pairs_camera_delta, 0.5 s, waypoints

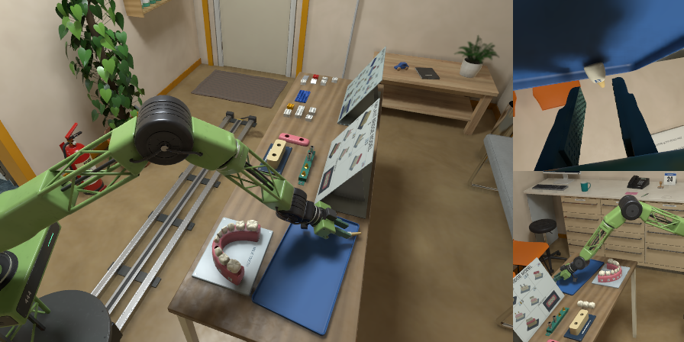R 312 207 1079, 84 42 36, 2 -67 74, 30. Base. Camera 913, 0 -74 -68

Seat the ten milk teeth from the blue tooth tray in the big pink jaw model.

position x=+7 y=+14 z=+14 rotation rx=+0.0 ry=+0.6 rz=-0.6 | base forward=+0 left=+0 turn_left=+0.0
